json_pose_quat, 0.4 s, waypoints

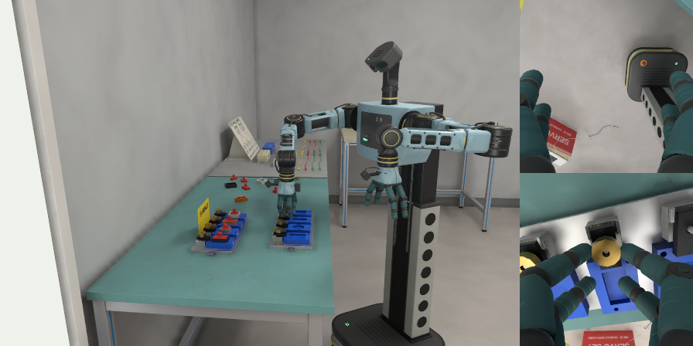R 500 -30 62, 0 0 -100, -67 -75 0, 23, tips 19 -20 132, 19 20 131, -19 20 131, -19 -19 131. L 373 400 199, 0 0 -100, 0 -100 0, 112, tips 19 66 131, 19 -66 131, -19 -66 131, -19 66 131. Base. Camera 1151 1347 621, -35 -90 -25, -93 37 -3
{"right": {"position": [0.500, -0.030, 0.062], "rotation": [0.002, -0.934, 0.357, 0.000], "gripper": 0.023, "thumb": [0.019, -0.020, 0.132], "index": [0.019, 0.020, 0.131], "middle": [-0.019, 0.020, 0.131], "ring": [-0.019, -0.019, 0.131]}, "left": {"position": [0.373, 0.400, 0.199], "rotation": [0.000, 1.000, 0.001, -0.001], "gripper": 0.112, "thumb": [0.019, 0.066, 0.131], "index": [0.019, -0.066, 0.131], "middle": [-0.019, -0.066, 0.131], "ring": [-0.019, 0.066, 0.131]}, "base": [0.000, 0.000, 0.000]}

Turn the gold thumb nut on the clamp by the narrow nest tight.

{"right": {"position": [0.504, -0.027, 0.062], "rotation": [0.005, -0.893, 0.450, 0.001], "gripper": 0.005, "thumb": [0.019, -0.002, 0.124], "index": [0.019, -0.005, 0.121], "middle": [-0.019, -0.004, 0.120], "ring": [-0.019, 0.005, 0.120]}}
